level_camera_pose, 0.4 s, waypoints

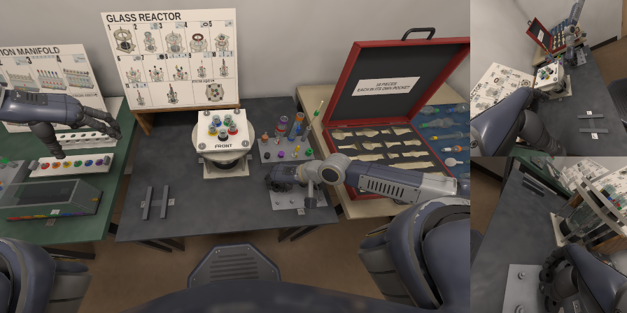R 152 627 264, 0 100 0, -91 0 42, 24, tips 15 26 125, 24 65 126, 6 65 126, -10 40 66, -21 39 59. L -322 324 241, 0 100 0, -86 0 -51, 96, tips 15 11 123, 24 -105 124, 6 -105 125, -10 -40 66, -22 -39 59. Base. Camera 618, 0 84 54, 100 0 0
R538657316500600500409500542024t500500500i500500500m500500500r500500500l500500500 L420581310500600500414500449096t500500500i500500500m500500500r500500500l500500500 B500500500

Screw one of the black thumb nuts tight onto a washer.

R538657316500600500409500542007t502516496i499493498m500494497r500500498l500500498 L419581310i500500501r500500499
